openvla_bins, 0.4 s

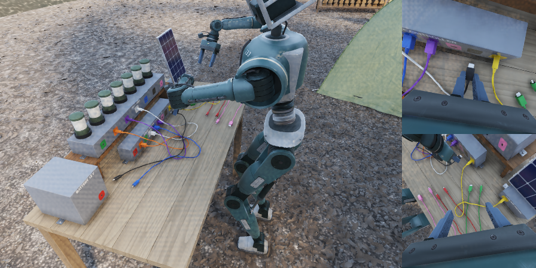R 25 -407 1498, -28 92 27, -73 -39 56, 75. L -137 -121 1429, -32 68 65, 30 -58 76, 17. Base. Camera 813, -5 -79 -61

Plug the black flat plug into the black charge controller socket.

128 128 128 128 128 128 173 120 129 133 128 128 128 0 128 128 128
